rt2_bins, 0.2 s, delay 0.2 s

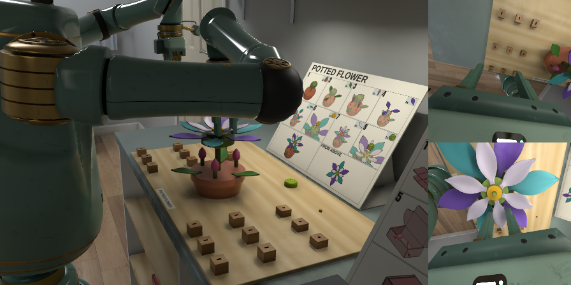R 429 -39 174, 3 -4 -100, 100 4 3, 26. L 403 281 230, 1 1 -100, 1 -100 -1, 70. Base. Camera 97 -823 434, 34 88 -32, 93 -36 -1

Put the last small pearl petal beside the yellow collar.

0 129 128 128 128 128 127 159 128 128 128 128 128 128 92 128 128 128
